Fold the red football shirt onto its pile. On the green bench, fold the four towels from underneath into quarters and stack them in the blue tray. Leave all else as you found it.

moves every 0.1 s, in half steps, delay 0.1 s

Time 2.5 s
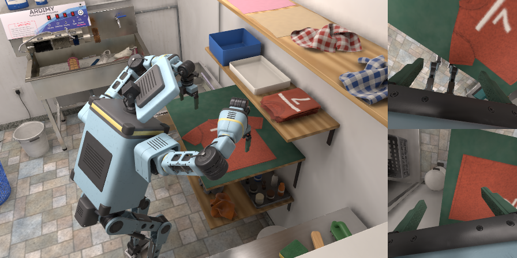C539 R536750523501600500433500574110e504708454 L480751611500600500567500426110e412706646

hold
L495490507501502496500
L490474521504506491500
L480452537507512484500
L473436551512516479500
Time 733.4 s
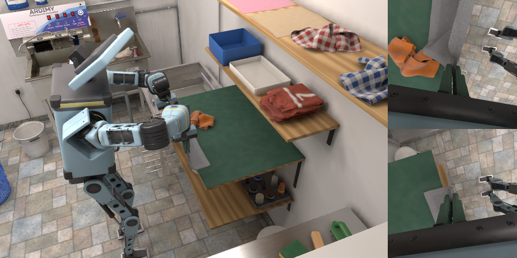C539 R476766529505598483405500470004e454684469 L455763599514599505406514470004e415737660

hold
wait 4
R500508502500500502500 L501510504499500504500
R501520506499500504500 L503520505498500509500e496496509
R504530507496500509500 L506532507495500513500e497490515
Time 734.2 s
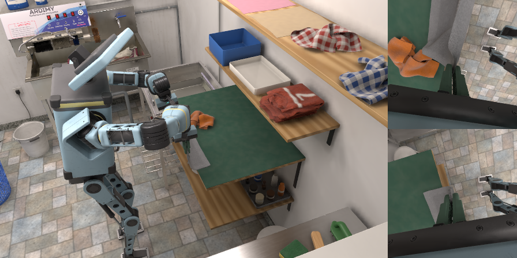C539 R476767529504599483405499470004e454684469 L455764599512599504405512470004e415738660

R508534510496500511500 L510534510493500516500e499484515
R511534512497500513500 L515534511494500518500e500486510
R515528513495500515500 L519526512494500518500e502488502
R517526513495500515500 L519524512494500518500e504488499
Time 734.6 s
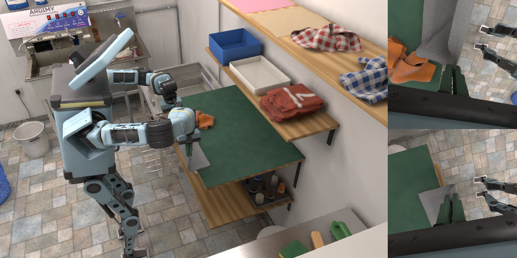C539 R478774532495598481405490470004e458688475 L458771601500600500405500470004e415735662

R520524514495500515500 L519522512494500518500e507484496
R522522516495500515500 L523520513494500518500e510488490
R524522515495500515500 L525520513494500518500
R525526513495500515500 L525524513496500517500
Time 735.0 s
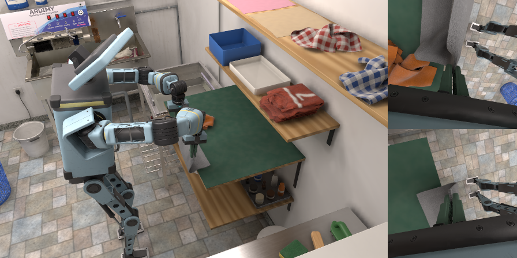C539 R483779535484596477407477471004e462693483 L462776604487599496406486470004e416732661

R525526513495500515500 L525526513496500517500
R525528513493500516500 L528530514496500517500
R528530514495500515500 L529530512493500516500
R527530512495500513500 L529532512495500515500
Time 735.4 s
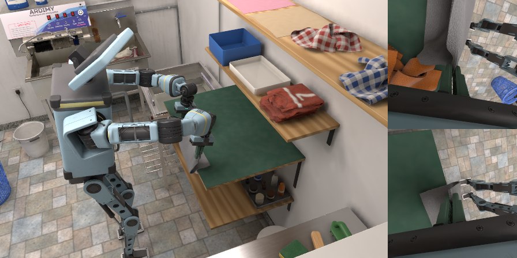C539 R488785538472592473411464472004e465700493 L468782607474596492408473471004e419733656

R527530510495500513500 L529532512495500515500
R525532511495500513500 L529532512495500515500
R523532509496500511500 L527534510495500513500
R518526508498500509500 L522530507498500511500
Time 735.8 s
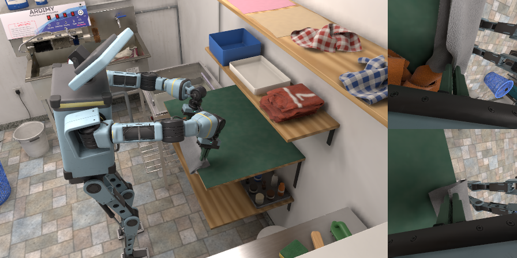C539 R494792540462587470415454474004e466710505 L474789609463592488412461473004e422732645

R513518505497498507500 L516520507500500508500
R507510503 L507508505
R502504500
hold
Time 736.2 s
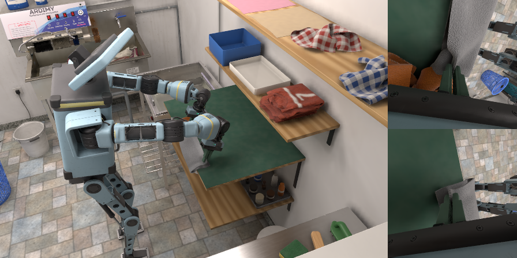C539 R496795541458585469417450474004e465717513 L477792610459590487414457473004e425730632

hold
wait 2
R502500500
hold
hold
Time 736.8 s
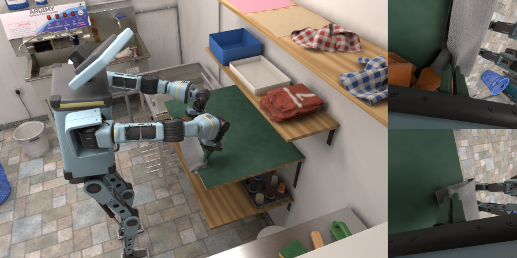C539 R497795541459586469417451474004e465717513 L477793610459590487414457473004e425730633

hold
R507500503 L507500503502500491500
R513500503500500502510 L511500504505500478510
R513498505 L512500506507500476500
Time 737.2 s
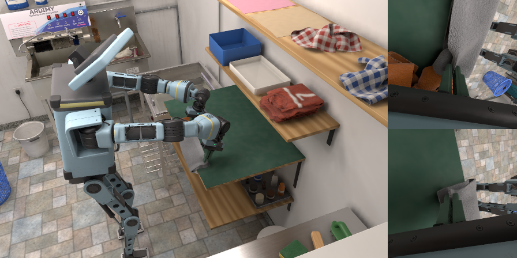C539 R498796541459586469417450474006e465717514 L478793611463592489412462472006e425731635

R511494504500500500515 L510498506506500480512
R511492504 L511496502505500485500
R513492503500500500514 L513496501503500487512
R513494503 L513498503503500487500
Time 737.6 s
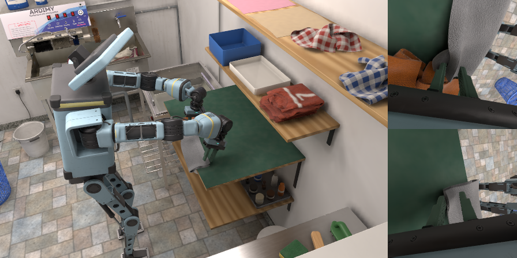C539 R500794542458585469417450474035e464719518 L480792611477597493407476471033e422732645

R513490505 L513496505503500487500
R507480503500492498500 L509484504
R502470500500484498500 L503466503502500498500
R500458498498476500500 L496452509
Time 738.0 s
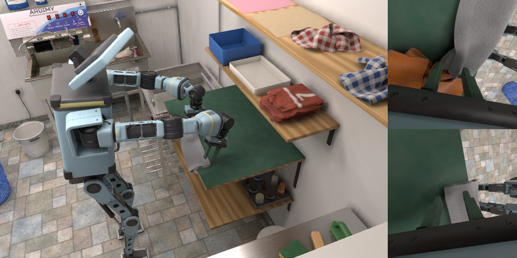C539 R502791543460586467418450470042e464719521 L483790612484599495406483471038e422732648

R497456497500468500503 L490448521502500498506
R496466499506466499500 L486450538503500493500
R493480497512466499503 L483456551502500491510
R491494498516466500500 L479466560504500489500
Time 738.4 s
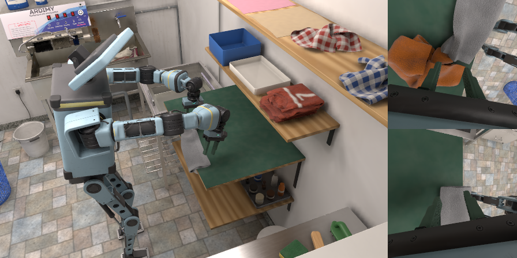C539 R502783542469587461427452451046e465710516 L480779618487599496405487471049e420727655

R491500498516468498503 L478470564504500489505
R491504498516468498500 L476470567504500489500
R491504498516468498500 L478472564504500489500
R491504496516468498500 L481476553502500491500
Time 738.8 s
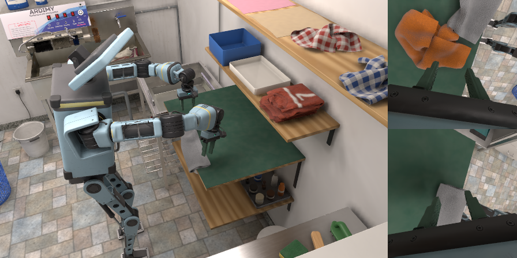C539 R500783541479592466442460429048e466704507 L476772632496600499405496470054e413725670

R491504496516468498504 L486484538503500493500
R491506496516468500500 L494492520
R491504496516468500500e496486462 L499498504500500500503
R491504498516468498500 L500500500
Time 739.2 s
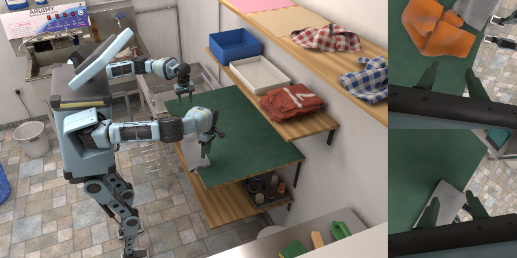C539 R498784541487595473461470413052e465702498 L473769639501600500405501470056e407724678

R491504498516468498504
R489506498518468498500
R489504498518468498500
R489504498516468498500
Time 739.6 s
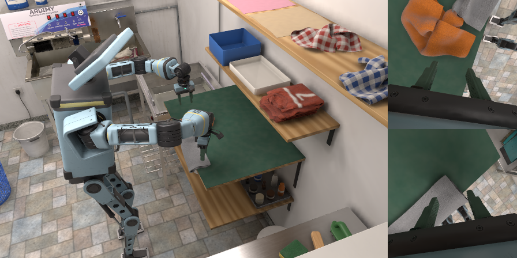C539 R496785540494598484483483403056e464700489 L473769639500600500405500470057e407724678

R489504498516468498504
R489504498516468498500
R489502496516468498500
R487502497516468498500
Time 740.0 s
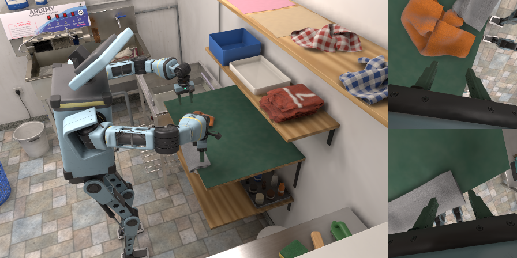C539 R493786540498600495507495400060e462701481 L473769639500600500405500470057e407724678

R489504498516470498503
R492504500512476499500
R492502500508482500500
hold
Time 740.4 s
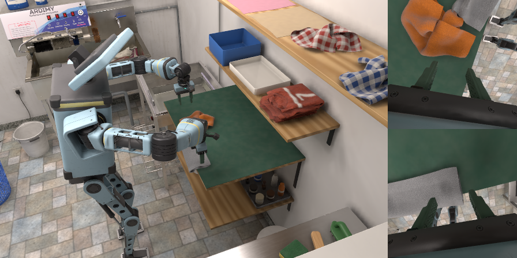C539 R491786540499600505527505404063e460703474 L473769639500600500405500470057e407724678

R498500500502498500500
hold
hold
L496504484500502500500
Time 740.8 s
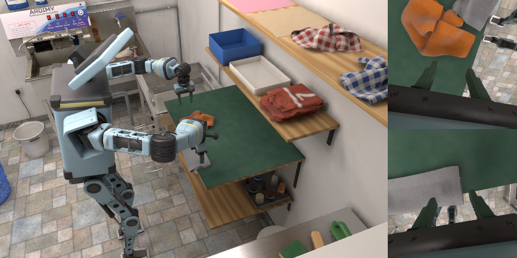C539 R491786540499600506530507405063e460703472 L473769639500600500405500470057e407724678

L492510465500506500497
L486516446500508500500
L483520432500510500500
L484524428500512500500
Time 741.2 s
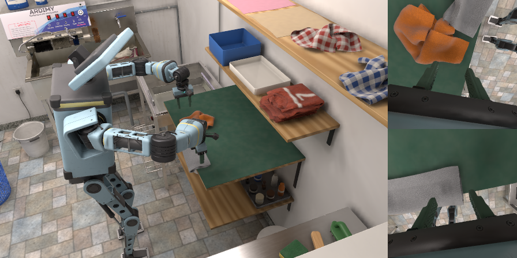C539 R491786540499600506530506405063e460703472 L471772631500600500403500475054e408725676

L488528429500512500500
L490534430500512498500
L493540432499510496497
L493542434501510496500
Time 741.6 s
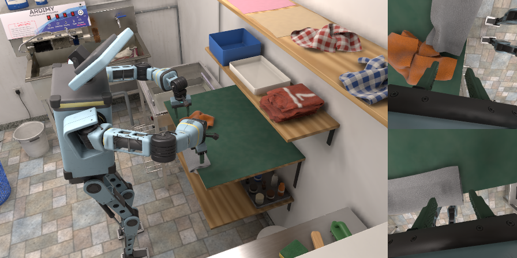C539 R491786540499600506530506405063e460703472 L468778615501600500401501483054e412729669

L494542438502510498500
L497534449500508498500
L498526464500506498500
L500514482
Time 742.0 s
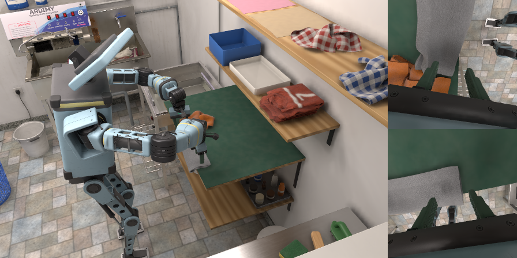C539 R491786540499600506530506405063e460703472 L467786603503600501401503490054e415734662

hold
L500500500
hold
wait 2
R500510500 L500508500
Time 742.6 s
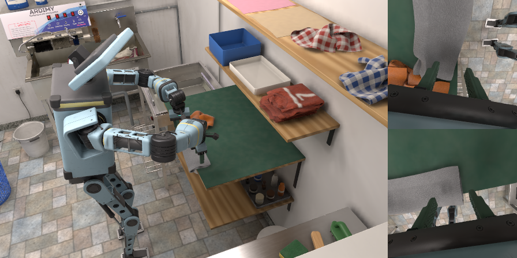C539 R491786540499600506530506405063e460703472 L467788602504600501401504491051e416735660

R500520500 L500518502
R500532502 L502528502
R503538503 L502534502
R502542502e505516515 L500538502
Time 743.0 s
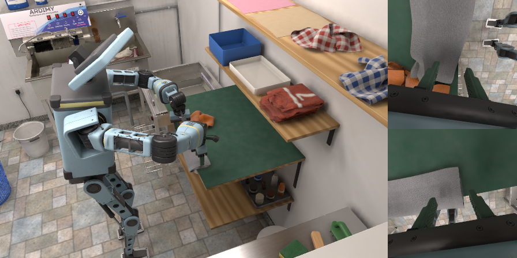C539 R491792540498600506530506405063e460705473 L468792602503600501401503491051e415737660

R502540502e505514513 L501536504
R500532502 L500530502
R498526500500500502495 L500524500500500500494
R498512502 L504510499
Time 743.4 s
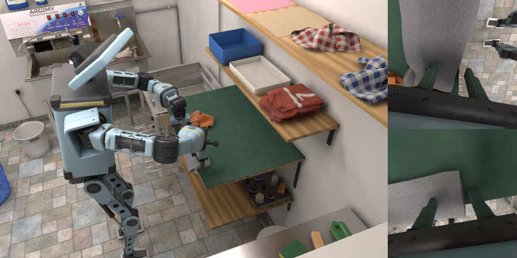C539 R491799540498600506529507405063e461708476 L468799602503600501400503491051e414740659

R499504504500498500493 L504506501500500500493
R499504506502500500500 L504504501
R499504504502500500493 L504504501500500500494
R497502507 L506502501
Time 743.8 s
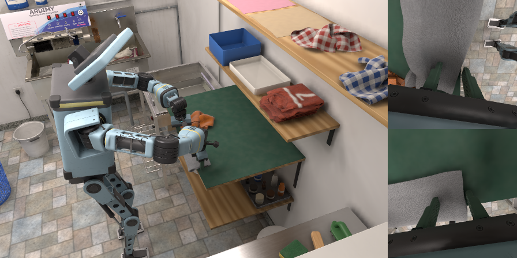C539 R491800542498600508530508405047e461709476 L469800602505600501401505491034e414740658

R499504504500500502494 L506504501500500500494
R497502507 L508502500
R499502504502500500494 L506502501500500498495
R497504507502500500500 L509502502
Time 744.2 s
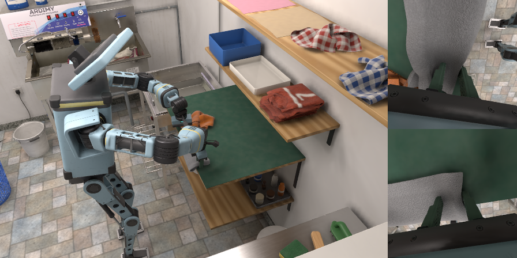C539 R490800543497600509530510405034e461710476 L470799602505600501401505491023e415740658

R499504504502500502495 L506502501500500498495
R497502507502500502500 L509502502
R497502507502500502494 L508502500502500498491
R498502509505500503500 L511502502502500498491
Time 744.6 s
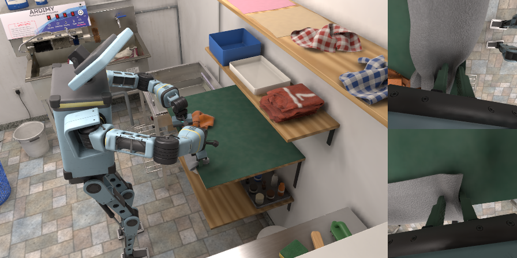C539 R490800544497599512530512405024e461710476 L471800602507600501401507491012e415740658

R499504506505500503494 L511502502
R497504507507500503500 L509502502
R497502507507500503491
R496504511504500501491
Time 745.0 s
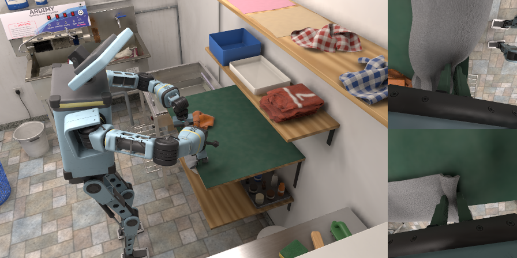C539 R489800545495599515529516406013e461711476 L472800602507600501401507491009e415740657

R496508511502500502494
R496508509502500502495
hold
hold
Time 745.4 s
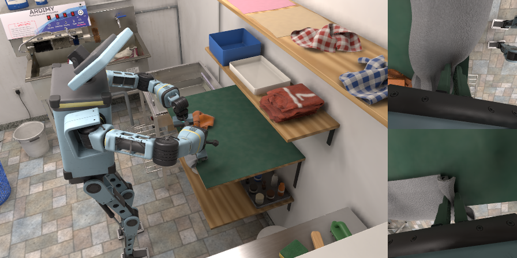C539 R489799547495598518529518406008e461711475 L472800602507600501401507491009e415740657

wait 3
R496502499 L502496502
R496494499 L502490502
R496494499 L498490500500496500500
L491494498500494500495
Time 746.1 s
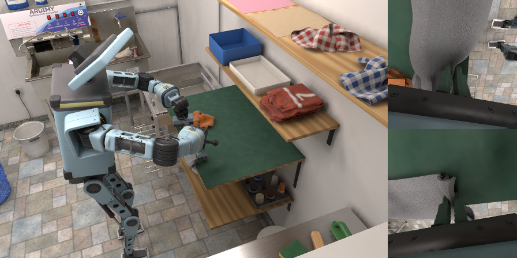C539 R489798547495598518529518406008e461711475 L472799603507600501401507491008e415740657

R496498499 L481500496500492500500
R493498497 L474502494500490500500
R493498497 L472500494500488500500
R493498497 L472500494500488500500
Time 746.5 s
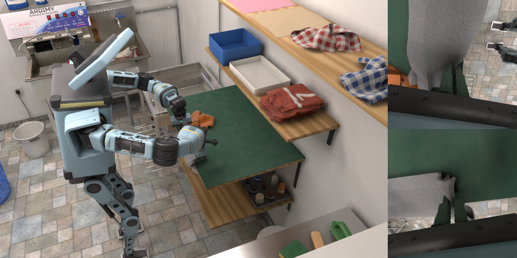C539 R488797546495598517529518406008e461710474 L469798602508600502401508485004e414740659

R491500498 L472502494498488500500
R491500498 L474502494498488502500
L480502494500490502500
R498498498 L485502495500494500500
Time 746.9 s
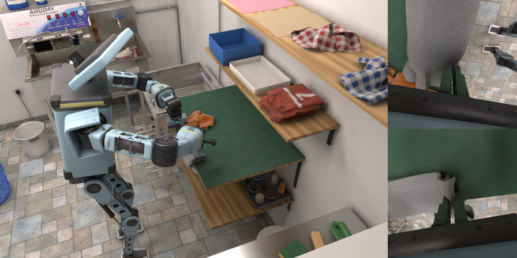C539 R486797546495598517529518406008e460710473 L463798600507600502403508476004e412742661

L491502498
R498500500
hold
hold
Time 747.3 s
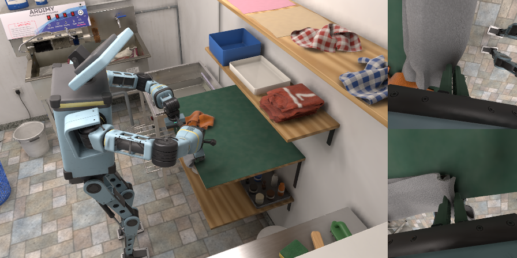C539 R486797546495598517529518406008e460710473 L461798600508600502404508474004e412742661

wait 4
R498502500
hold
hold
R500500500
L496500499500504500510
L492500500500516500500
L490500500500518500517
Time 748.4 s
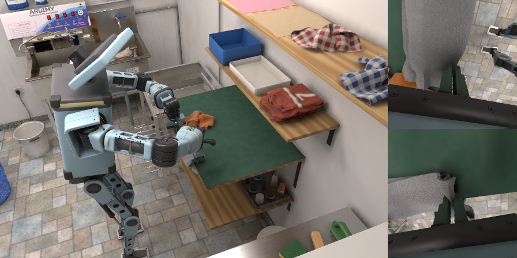C539 R486797546495598517529518406008e460710473 L461798600508600502403508475009e412742661

L487500499500510500500
L487500497500502500512
L487500497
L485500497
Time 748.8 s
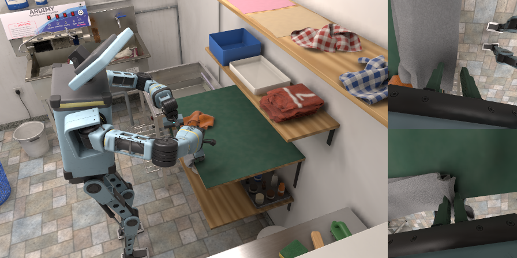C539 R486797546495598517529518406008e460710473 L458798599508600501402508484039e411742663

L479500497
L476500493
L475502491
L480492492
